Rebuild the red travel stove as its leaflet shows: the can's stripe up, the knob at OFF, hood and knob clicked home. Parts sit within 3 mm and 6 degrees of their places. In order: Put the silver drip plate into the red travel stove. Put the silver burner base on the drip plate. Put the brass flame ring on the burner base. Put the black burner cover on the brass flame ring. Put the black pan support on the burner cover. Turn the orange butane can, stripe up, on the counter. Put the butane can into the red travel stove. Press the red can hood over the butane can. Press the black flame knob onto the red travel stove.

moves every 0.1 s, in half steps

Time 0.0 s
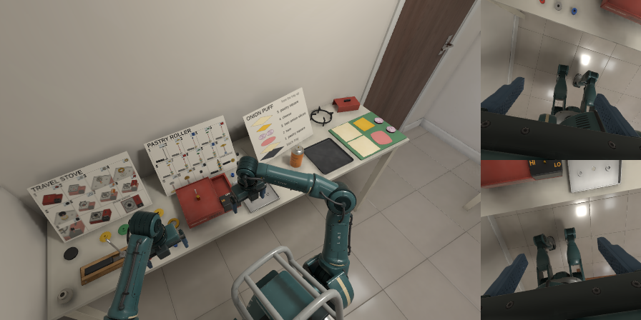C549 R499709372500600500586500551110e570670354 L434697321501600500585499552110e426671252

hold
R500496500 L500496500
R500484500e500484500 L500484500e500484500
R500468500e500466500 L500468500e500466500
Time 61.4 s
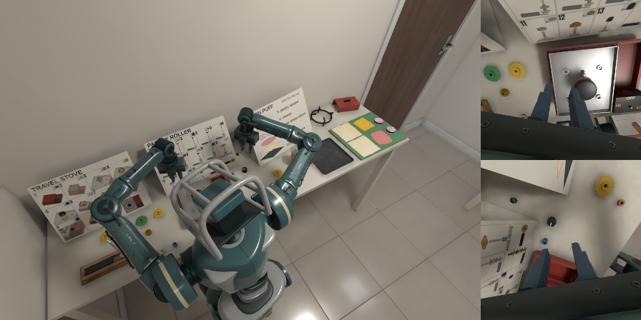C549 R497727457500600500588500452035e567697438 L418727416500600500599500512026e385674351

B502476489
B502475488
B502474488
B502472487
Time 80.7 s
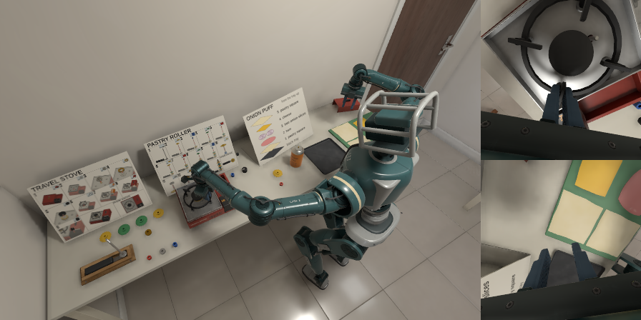C549 R641727535500600500589500455035e710697519 L451751405501600500531500595007e510698359

hold
hold
hold
hold
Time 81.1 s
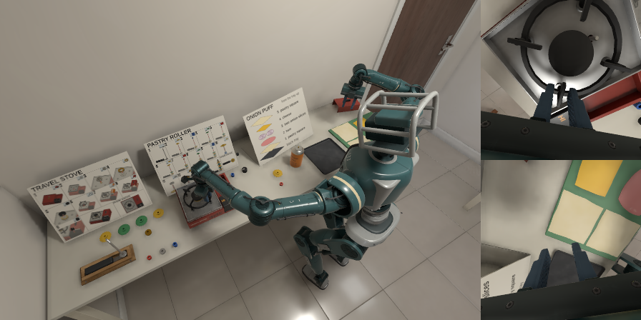C549 R641727535500600500589500455035e710697519 L451751405501600500531500595022e510698359

L500484500
L500462500
L508456506
L521468512
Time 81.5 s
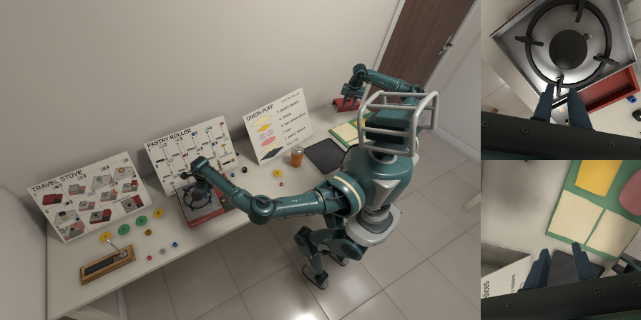C549 R641727535500600500589500455035e710697519 L452744406500600500531500595022e510696359

L546480527
L575484545500500500540
L594486558500500500540e506490486
L602486562499498498540
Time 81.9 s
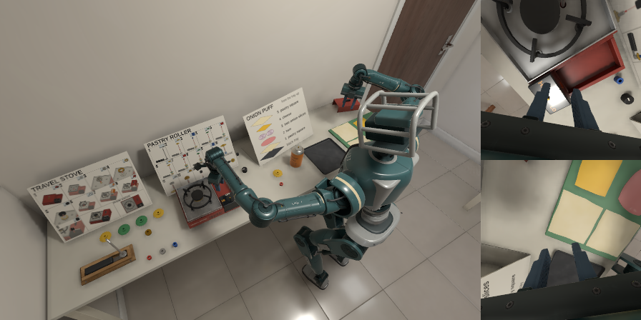C549 R641727535500600500589500455035e710697519 L466741415500600500531500595033e511695356

L606486563499496498540
L606486563502494499540
L606486563502496499535
L606486563499496498500e497478530
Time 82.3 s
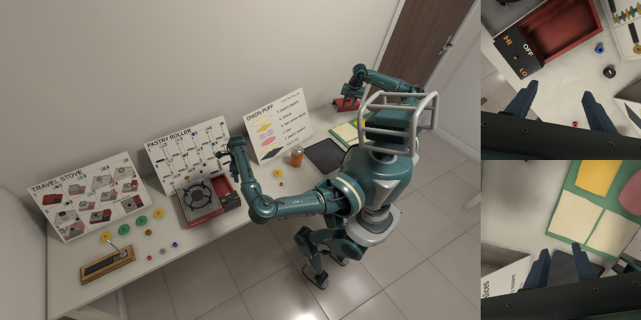C549 R641727535500600500589500455035e710697519 L488738428500600500528500596069e511693358

L608486564499496498500e498468540
L608484564502496499500e501464548
L608486562501496497500
L606486563499496498500
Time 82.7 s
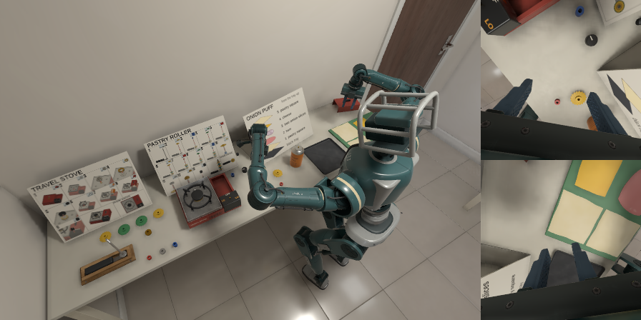C549 R641727535500600500589500455035e710697519 L514734444500600500525500597086e511686368

L607486565499496498500
L608486564502496499500e513462575
L607488560502496499500e518462578
L607490560e525464584
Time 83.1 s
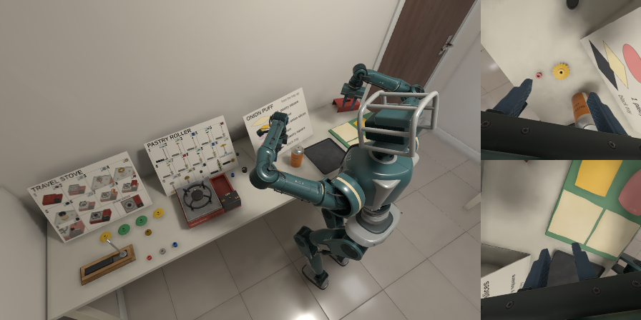C549 R641727535500600500589500455035e710697519 L534732456499600500522500597086e513678384

L608494562e531468591
L608498562e537472591
L598508557e539480584
L582518547
